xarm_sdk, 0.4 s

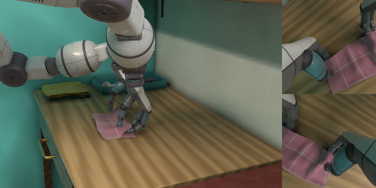R 610 11 36, -53 8 -84, 85 0 -53, 19, tips 22 39 153, 30 78 155, 6 78 155. L 616 194 35, -53 -3 -85, -84 8 53, 19, tips 21 -39 153, 30 -78 154, 6 -78 154. Base. Camera 288 -1158 543, 30 91 -30, 95 -31 1
right.set_servo_cartesian([610.3, 11.1, 35.6, -147.7, -3.8, 87.9])
right.set_gripper_position(132)
right.move_thumb(21.7, 39.0, 153.0)
right.move_index(29.9, 77.6, 154.8)
right.move_middle(5.6, 78.2, 154.5)
left.set_servo_cartesian([616.1, 193.8, 34.6, 147.9, -4.0, -92.8])
left.set_gripper_position(133)
left.move_thumb(21.3, -39.3, 152.8)
left.move_index(29.7, -78.5, 154.4)
left.move_middle(5.9, -78.2, 154.3)
base.move(0.0, 0.0, 0.0)

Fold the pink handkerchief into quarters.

right.set_servo_cartesian([620.8, 10.4, 40.2, -147.7, -3.8, 87.8])
right.set_gripper_position(190)
right.move_thumb(21.0, 33.8, 153.3)
right.move_index(29.9, 82.2, 155.0)
right.move_middle(5.7, 82.3, 154.4)
left.set_servo_cartesian([626.3, 193.5, 39.1, 148.0, -3.9, -92.8])
left.set_gripper_position(189)
left.move_thumb(21.3, -33.7, 153.3)
left.move_index(29.8, -81.6, 154.6)
left.move_middle(5.4, -82.3, 154.4)
base.move(0.2, 0.1, 0.0)
